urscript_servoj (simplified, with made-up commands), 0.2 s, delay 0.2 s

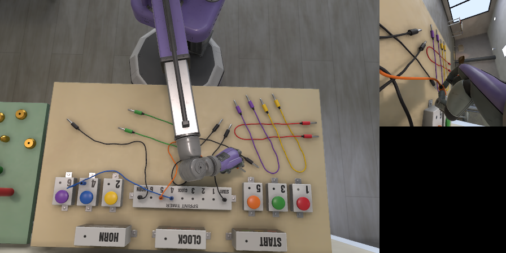R joints -32 89 222 52 -94 -141, 564 505 74, 13 57 -81, -95 29 5, 0, tips 19 37 105, 19 59 103, 7 32 70, -8 29 64, -17 31 57. Torso joints 528. Base. Camera 718 388 1120, -21 -9 -97, -38 92 0
servoj([-0.5516, 1.5599, 0.222, 0.9081, -1.6321, -2.4692])
rq_move(255)
set_thumb([0.019, 0.037, 0.105])
set_index([0.019, 0.059, 0.103])
set_middle([0.007, 0.032, 0.070])
set_ring([-0.008, 0.029, 0.064])
set_little([-0.017, 0.031, 0.057])
set_torso([0.528])
set_base([0.000, 0.000, 0.0000])

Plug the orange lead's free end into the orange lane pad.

servoj([-0.5609, 1.6305, 0.194, 0.9154, -1.4458, -1.9802])
rq_move(254)
set_thumb([0.022, 0.065, 0.080])
set_index([0.025, 0.034, 0.081])
set_middle([0.007, 0.033, 0.070])
